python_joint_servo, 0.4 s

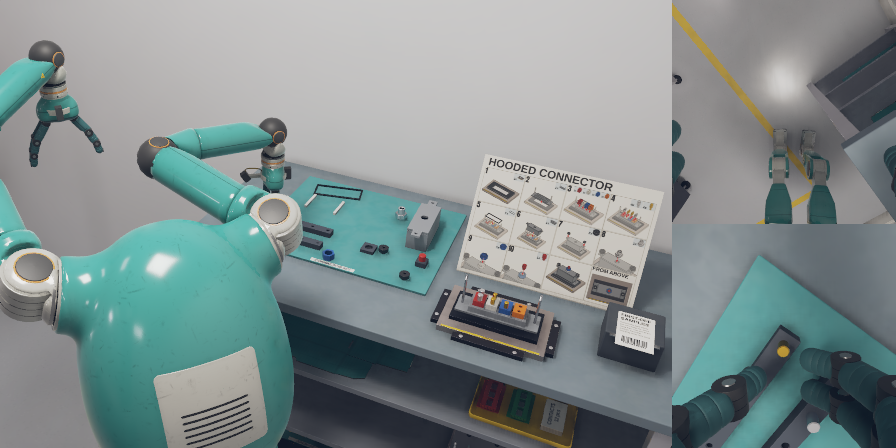R joints 129 -8 112 121 81 86 108, 396 -365 76, 0 0 -100, 97 -23 0, 21, tips 0 -20 145, 12 18 146, -12 18 147. L joints 128 45 -73 64 -73 109 -39, 552 98 274, 0 0 -100, 0 -100 0, 126, tips 0 75 145, 12 -74 147, -12 -74 147. Torso joints 435. Base. Camera -999 208 1031, 73 -40 -55, -46 -89 4
right.servo_j([2.251, -0.139, 1.954, 2.105, 1.417, 1.503, 1.890])
right.gripper.move(0.021)
right.move_thumb(0.000, -0.020, 0.145)
right.move_index(0.012, 0.018, 0.146)
right.move_middle(-0.012, 0.018, 0.147)
left.servo_j([2.236, 0.785, -1.277, 1.114, -1.268, 1.895, -0.687])
left.gripper.move(0.126)
left.move_thumb(0.000, 0.075, 0.145)
left.move_index(0.012, -0.074, 0.147)
left.move_middle(-0.012, -0.074, 0.147)
torso.move(0.435)
base.move(0.000, 0.000, 0.000)

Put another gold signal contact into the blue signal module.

right.servo_j([2.204, -0.154, 1.992, 2.118, 1.486, 1.475, 1.878])
